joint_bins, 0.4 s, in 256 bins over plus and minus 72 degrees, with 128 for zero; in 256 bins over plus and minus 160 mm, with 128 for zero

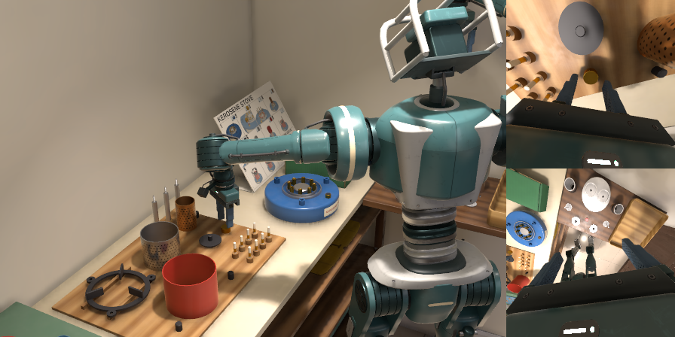R joints 136 27 -124 61 -51 102 -154, 524 -243 517, 0 0 -100, 0 -100 0, 110. L joints 65 75 -95 85 85 -61 127, 399 490 53, 0 1 -100, 91 41 0, 46. Torso joints 480. Base. Camera -1281 575 1101, 88 -9 -46, -12 -99 -3

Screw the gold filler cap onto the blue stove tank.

128 128 128 128 128 128 128 255 125 125 128 123 130 131 125 107 128 128 128 128
